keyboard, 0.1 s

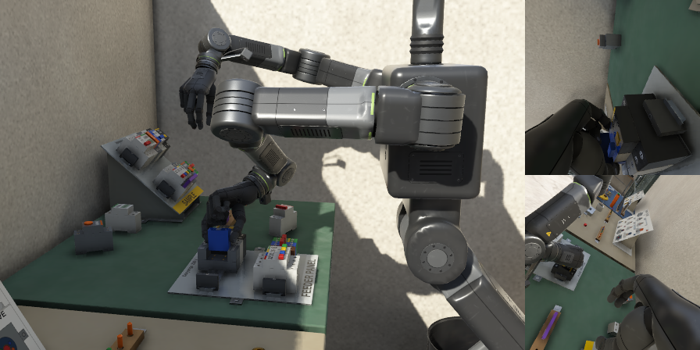R -150 174 1307, 0 100 0, -33 0 -94, 52, tips 15 13 124, 24 80 126, 6 80 125, -10 40 66, -21 39 60. L -90 390 1040, -11 66 -74, 99 11 -5, 25, tips 1 -18 123, 17 -70 125, 6 -45 63, -10 -43 56, -22 -42 51. Base. Camera 458, 0 23 97, 100 -1 0

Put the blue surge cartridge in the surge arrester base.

L> thumb -1 1 0 index 0 -2 0
